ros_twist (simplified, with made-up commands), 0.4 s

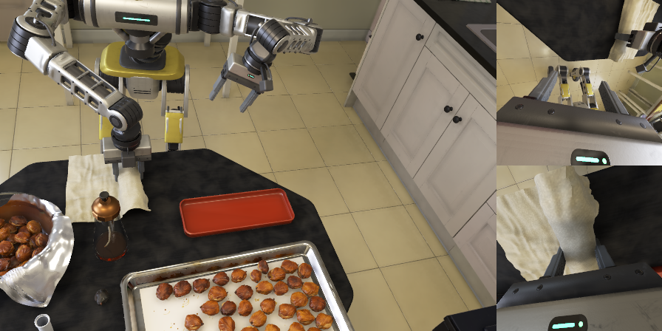R 514 4 24, 0 -1 -100, -17 99 -1, 48. L 410 251 206, 0 -38 -93, 0 -93 38, 79. Camera 1271 108 893, -67 18 -72, 10 98 16

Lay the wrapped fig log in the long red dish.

right_twist: {linear: {x: -0.015, y: 0.001, z: 0.065}, angular: {x: 0.00, y: 0.00, z: 0.00}}
right_gripper: {position: 0.045}
left_twist: {linear: {x: 0.000, y: 0.000, z: 0.000}, angular: {x: 0.00, y: 0.00, z: 0.00}}
left_gripper: {position: 0.079}
